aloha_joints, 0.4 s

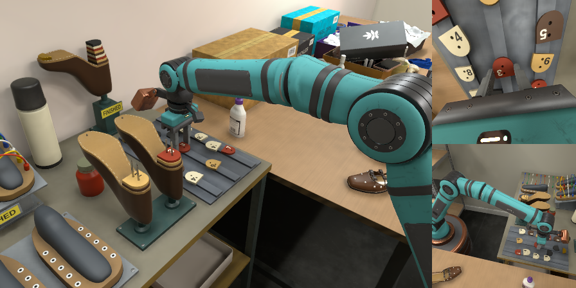R joints 25 31 75 0 74 -9, 870 -371 29, 0 0 -100, 26 96 0, 41. Base. Camera 489 389 622, 27 -77 -57, -93 -35 3
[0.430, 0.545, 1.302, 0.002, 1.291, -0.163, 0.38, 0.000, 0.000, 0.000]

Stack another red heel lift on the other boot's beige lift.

[0.426, 0.522, 1.224, 0.002, 1.393, -0.159, 0.29, 0.000, 0.000, 0.000]
